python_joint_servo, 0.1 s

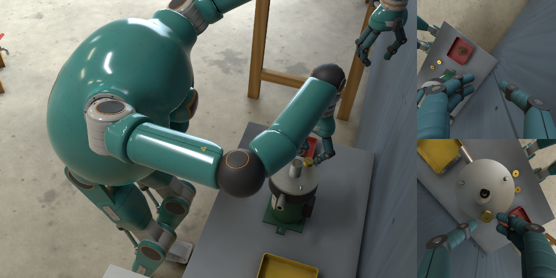R joints 117 43 -68 90 98 -98 -73, 504 -27 212, 1 -1 -100, -84 54 -1, 33, tips 0 -25 145, 12 25 147, -12 25 147. L joints 141 54 -96 56 -64 104 64, 601 205 371, 2 2 -100, 84 54 2, 42, tips 0 30 145, 12 -29 147, -12 -29 147. Torso joints 404. Base. Camera 521 -858 1098, -22 65 -73, 94 34 1
right.servo_j([2.036, 0.745, -1.194, 1.572, 1.705, -1.713, -1.281])
right.gripper.move(0.033)
right.move_thumb(0.000, -0.025, 0.145)
right.move_index(0.012, 0.025, 0.147)
right.move_middle(-0.012, 0.025, 0.147)
left.servo_j([2.468, 0.937, -1.678, 0.973, -1.115, 1.809, 1.125])
left.gripper.move(0.042)
left.move_thumb(0.000, 0.030, 0.145)
left.move_index(0.012, -0.029, 0.147)
left.move_middle(-0.012, -0.029, 0.147)
torso.move(0.404)
base.move(0.000, 0.000, 0.000)

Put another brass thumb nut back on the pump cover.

right.servo_j([2.075, 0.773, -1.164, 1.620, 1.757, -1.754, -1.115])
right.move_middle(-0.012, 0.024, 0.147)
left.servo_j([2.469, 0.937, -1.678, 0.975, -1.115, 1.809, 1.126])
left.move_index(0.012, -0.029, 0.146)
left.move_middle(-0.012, -0.030, 0.146)
